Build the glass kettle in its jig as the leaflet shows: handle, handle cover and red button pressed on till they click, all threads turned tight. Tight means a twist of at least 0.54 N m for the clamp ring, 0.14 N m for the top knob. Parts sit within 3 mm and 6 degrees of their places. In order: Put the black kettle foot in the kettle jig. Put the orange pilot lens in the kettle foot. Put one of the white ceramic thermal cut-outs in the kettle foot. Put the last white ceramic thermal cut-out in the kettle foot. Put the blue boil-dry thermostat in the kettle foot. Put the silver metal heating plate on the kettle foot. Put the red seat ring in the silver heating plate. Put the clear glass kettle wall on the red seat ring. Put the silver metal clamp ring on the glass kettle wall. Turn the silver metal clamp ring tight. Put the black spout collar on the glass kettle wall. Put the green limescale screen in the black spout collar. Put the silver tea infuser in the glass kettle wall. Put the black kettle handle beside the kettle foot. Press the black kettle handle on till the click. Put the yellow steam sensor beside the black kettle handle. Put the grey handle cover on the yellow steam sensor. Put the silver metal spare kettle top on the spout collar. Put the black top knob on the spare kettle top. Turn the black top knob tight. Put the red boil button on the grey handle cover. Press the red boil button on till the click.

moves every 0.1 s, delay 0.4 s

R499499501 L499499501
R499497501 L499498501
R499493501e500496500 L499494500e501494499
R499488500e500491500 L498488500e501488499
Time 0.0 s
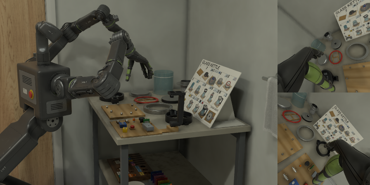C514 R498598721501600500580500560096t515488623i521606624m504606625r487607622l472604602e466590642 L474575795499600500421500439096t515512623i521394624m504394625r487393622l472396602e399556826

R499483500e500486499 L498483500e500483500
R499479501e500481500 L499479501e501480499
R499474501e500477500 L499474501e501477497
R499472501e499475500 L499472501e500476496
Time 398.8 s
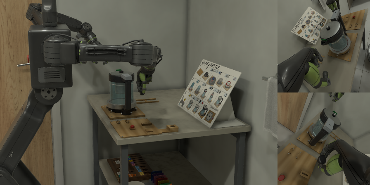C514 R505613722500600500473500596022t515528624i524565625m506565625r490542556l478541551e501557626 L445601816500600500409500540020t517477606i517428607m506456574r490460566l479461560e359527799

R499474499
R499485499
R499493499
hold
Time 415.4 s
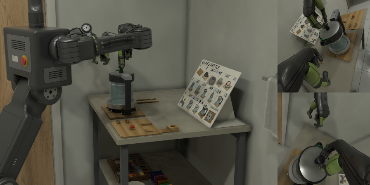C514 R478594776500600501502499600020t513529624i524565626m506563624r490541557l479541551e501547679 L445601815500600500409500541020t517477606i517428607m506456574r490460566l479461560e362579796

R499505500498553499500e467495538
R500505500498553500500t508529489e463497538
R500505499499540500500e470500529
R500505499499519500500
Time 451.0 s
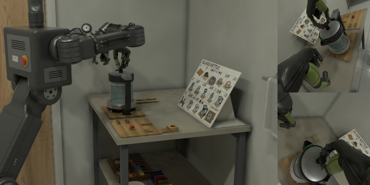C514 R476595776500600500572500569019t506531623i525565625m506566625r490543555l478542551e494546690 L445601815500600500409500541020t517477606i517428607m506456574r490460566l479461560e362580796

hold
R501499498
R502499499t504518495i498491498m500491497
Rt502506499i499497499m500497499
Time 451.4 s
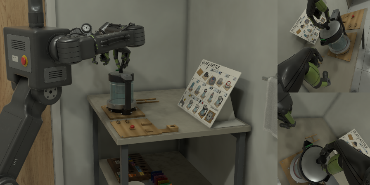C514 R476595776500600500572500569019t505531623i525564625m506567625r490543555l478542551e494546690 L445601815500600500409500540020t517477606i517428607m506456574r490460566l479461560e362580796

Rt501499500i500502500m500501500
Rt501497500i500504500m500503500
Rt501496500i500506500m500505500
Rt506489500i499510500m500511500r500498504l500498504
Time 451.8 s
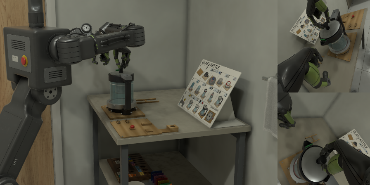C514 R477595776500600500572500569019t504531623i525564625m506567625r490543555l478542551e494546690 L445601815500600500409500540020t517477606i517428607m506456574r490460566l479461560e362580796

Rt508490501i499507500m500507500r500499503l500499503
Rt508494501m500502500r500498507l501498506
R500497498t505499501r500499503l500500503
R500491497t503500500r501497504l500500503e500494499
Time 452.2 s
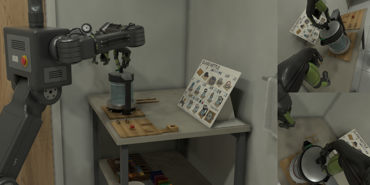C514 R477595776500600499572500569026t504528623i525568625m506569625r490543555l478542551e494547690 L445601815500600500409500541020t517477606i517428607m506456574r490460566l479461560e362580796

R501483495501498500500t502504500i500496500m500495500r500499505l501499504e501489497
R503479487501494500500t502510499i499496500m500497500r500500503l501499503
R505481476500489500500t501504500i500496500m500497500r500501503
R508486467500485500500t501511498i499495499m500495499r500501500
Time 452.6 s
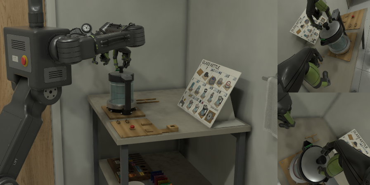C514 R477595776500600499572500569041t513519624i524575625m506575625r490541561l478540556e494546690 L445601815500600500409500541020t517477606i517428607m506456574r490460566l479461560e362580796

R509493462500483501500t500498500i501500500m501500500r500500501
R509498460500482501500i500501500m500500501
R509501460500481500500m500502501
R509504460500481500500t500497501e515507453
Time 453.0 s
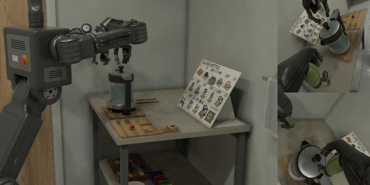C514 R478587772500600500566500575030t515526624i523571625m506571625r490540565l479539559e497542684 L445601815500600500409500540020t517477606i517428607m506456574r490460566l479461560e362580796

R509505461500481500500
R508505461500481501500
R508506460500482501500
R509509461500482500500
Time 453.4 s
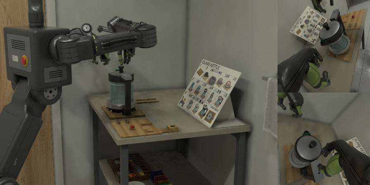C514 R482586755500600500544500590031t515525624i524570625m506571626r490540566l479539559e507545665 L445601815500600500409500541020t517477606i517428607m506456574r490460566l479461560e362580796

R509514461500481500500
R508524463500482500500
R508533465500483500500
R507541468500484500500
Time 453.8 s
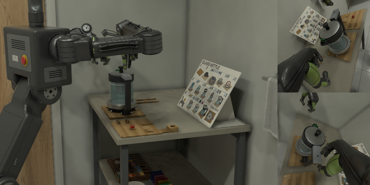C514 R485589739500600500517500598032t515523624i524571625m506571626r490540566l479539559e511549644 L445601815500600500409500540020t517477606i517428607m506456574r490460566l479461560e362579796

R506544470500486500500
R506546472500486500500e492513476
R506545473500486500500e493509480
R505545472500486500500
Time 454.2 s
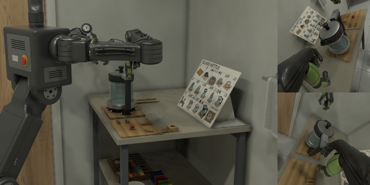C514 R489599723500600500491500600032t515523624i524571625m506571626r490540566l479539559e510556626 L445601815500600500409500540020t517477606i517428607m506456574r490460566l479461560e362579796

R505545472500487500500
R505541474500488500500
R505537477500489500500
R503527483501491500500
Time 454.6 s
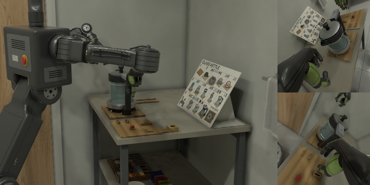C514 R492619711500600500470500595032t515523624i524571625m506571626r490540566l479539559e506561614 L446601815500600500409500540020t517477606i517428607m506456574r490460566l479461560e362579796

R502517489501494499500
R501508495500497499500
hold
hold
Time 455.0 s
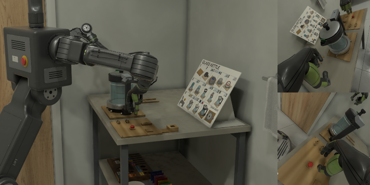C514 R495637700499600500454500589032t515523624i524571625m506571626r490540566l479539559e504566609 L446601814500600500409500541020t517477606i517428607m506456574r490460566l479461560e363580796

hold
hold
hold
R498498500
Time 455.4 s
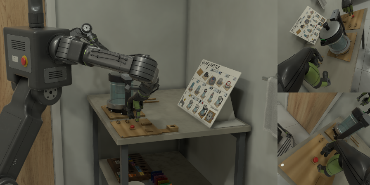C514 R495642697499600500449500586032t515523624i524571625m506571626r490540566l479539559e503568608 L446601814500600500409500541020t517477606i517428607m506456574r490460566l479461560e363580796

hold
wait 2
R497505500
R495511500
R495516499
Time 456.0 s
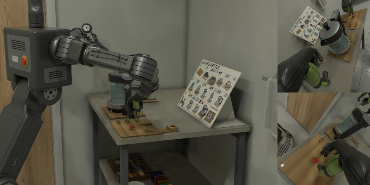C514 R495642697500600500449500586032t515523624i524571625m506571626r490540566l479539559e503568609 L446601814500600500409500541020t517477606i517428607m506456574r490460566l479461560e363580796

R495517499
R497515499
R498511499
R499506500
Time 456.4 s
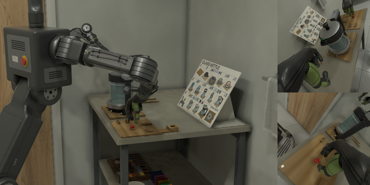C514 R494645697500600500449500586032t515523624i524571625m506571626r490540566l479539559e503569609 L446601814500600500409500541020t517477606i517428607m506456574r490460566l479461560e363580796

hold
hold
Rt500505500i500495500m500494500
Ri500490500
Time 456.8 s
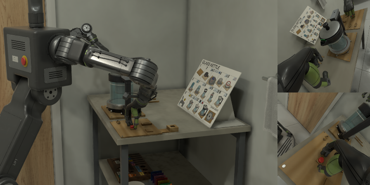C514 R493652697500600500449500586032t515523624i524571625m506571626r490540566l479539559e503571611 L446601814500600500409500541020t517477606i517428607m506456574r490460566l479461560e363580796

Rt500505500m500494500
Rt500505500i500496500m500494500
Rt500504500i500497500
R499499499t500504500
Rt500502499m500498499
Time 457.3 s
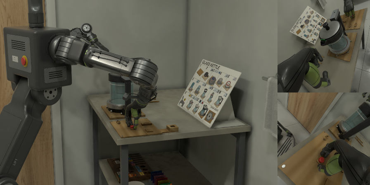C514 R493652697500600500449500586025t515526624i524566625m506567626r490540566l479539559e503572611 L446601814500600500409500541020t517477606i517428607m506456574r490460566l479461560e363580796

Rt501506498i499497499m500497498r500501498l500500499
Rt501509497i499495498m500495497r500500497l501500497
Rm500496498
Rr500500497
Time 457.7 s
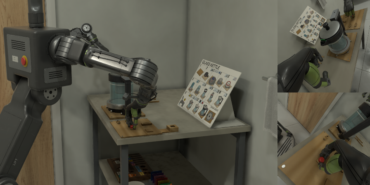C514 R493652697500600500449500586016t515530625i524561625m506561626r490540566l479539559e503572611 L446601815500600500409500540020t517477606i517428607m506456574r490460566l479461560e363580796

Ri499495499m500495499r500500497l501500498
Rl500500498
R499498499r500500497l500500498
R499492500l500500498
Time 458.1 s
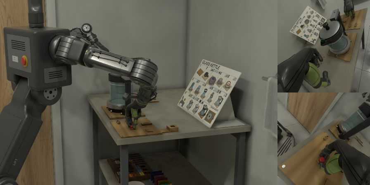C514 R493652697500600500449500586013t515532624i524561625m506560625r490540564l479539557e503572611 L446601815500600500409500540020t517477606i517428607m506456574r490460566l479461560e363580796

R499484501
R499476505500502500500t501506498m500497498r500501497l500501498e502489500
R498471509500505500500t501505499i500496499r500501498
R497465516500508500500m500498499
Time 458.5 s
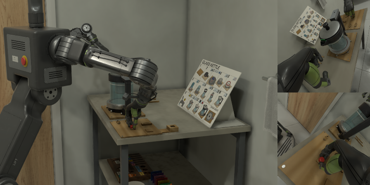C514 R493652697500600500449500586013t515532624i523561625m506560626r490540561l479539555e503572611 L446601815500600500409500541020t517477606i517428607m506456574r490460566l479461560e363580796

R496459522500510500500i500497499r499502499l500501499
R496455525500511500500l500501500
R495455525500511500500
R495455525500511500500
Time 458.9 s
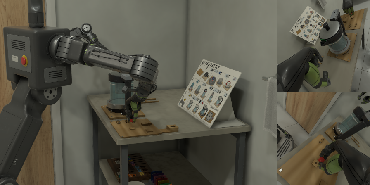C514 R493643699500600500452500588013t515531624i523560625m507559625r490541558l479540552e504568610 L446601814500600500409500541020t517477606i517428607m506456574r490460566l479461560e363579796

R496455525500512500500
R495454526500512500500e508485524
R495455526500512500500e508482528
R495457529500513500500
